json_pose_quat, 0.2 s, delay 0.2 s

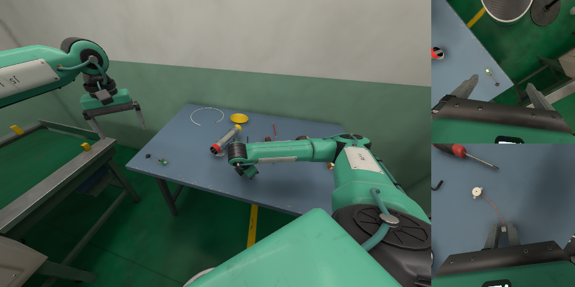R 446 -366 16, 4 -48 -88, -99 -10 1, 20. L 603 76 302, 0 0 -100, -1 100 0, 110. Camera 132 -36 580, 68 -32 -66, -42 -91 0
{"right": {"position": [0.446, -0.366, 0.016], "rotation": [0.171, 0.720, -0.647, 0.183], "gripper": 0.020}, "left": {"position": [0.603, 0.076, 0.302], "rotation": [0.000, -0.007, 1.000, 0.001], "gripper": 0.110}}

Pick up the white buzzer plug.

{"right": {"position": [0.446, -0.368, 0.035], "rotation": [0.099, 0.736, -0.662, 0.104]}, "left": {"position": [0.609, 0.063, 0.277], "rotation": [0.050, -0.215, 0.975, 0.012], "gripper": 0.099}}
